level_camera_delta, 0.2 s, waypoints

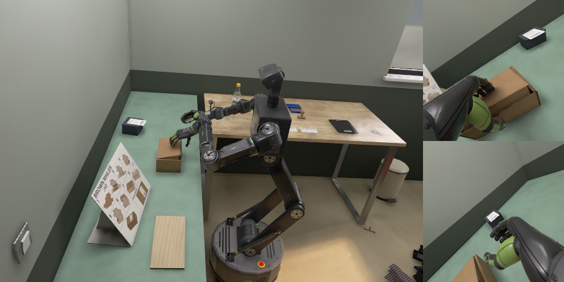R -86 949 1873, -76 34 -56, -60 0 80, 36, tips 15 21 125, 21 72 126, 4 72 125, -12 72 122, -27 75 109. L -97 1015 1686, -16 98 13, 99 15 5, 72, tips 15 -6 124, 21 -91 125, 4 -94 125, -12 -91 122, -27 -90 109. Base. Camera 1130, 5 50 86, 100 -9 0

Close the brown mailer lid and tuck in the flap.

R499500500500500500501t500499499i500500500r500500500l499500500 L505508501501499492502t500501500i500501500m499499500r500501500l500498499 B500500500
